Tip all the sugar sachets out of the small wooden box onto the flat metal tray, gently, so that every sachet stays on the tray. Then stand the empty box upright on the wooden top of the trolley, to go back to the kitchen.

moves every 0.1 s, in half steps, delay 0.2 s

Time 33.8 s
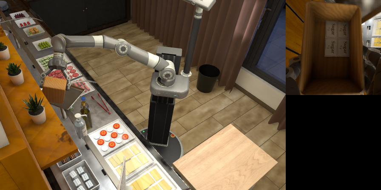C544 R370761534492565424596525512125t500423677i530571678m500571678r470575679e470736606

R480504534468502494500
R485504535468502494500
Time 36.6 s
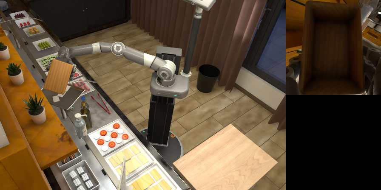C544 R379756561517487402590543510125t500423677i530571678m500571678r470575679e465758637

R564496465524484526500
R568496464524484526500
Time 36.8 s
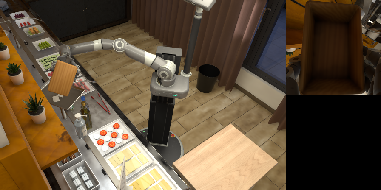C544 R386756557523497403585550518125t500423677i530571678m500571678r470575679e468751638

R570494463522486526500
R570494463521486524500
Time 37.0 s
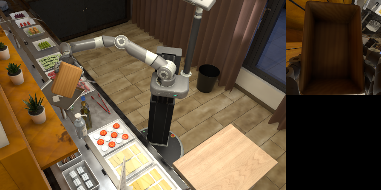C544 R393756553528509404578556528125t500423677i530571678m500571678r470575679e471744637

R573494462523484524500
R575496459523482524500e542426468
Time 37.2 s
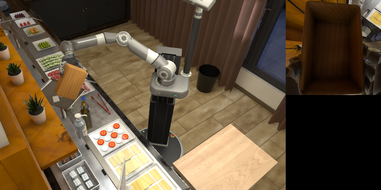C544 R401755549531519407571560536125t500423677i530571678m500571678r470575679e475736637

R576496457523482524500e549418451
R578496456521482524500e557416440
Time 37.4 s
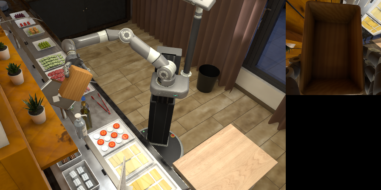C544 R409755544535530411563563546125t500423677i530571678m500571678r470575679e480728634

R582496455521482524500
R582496455521484524500
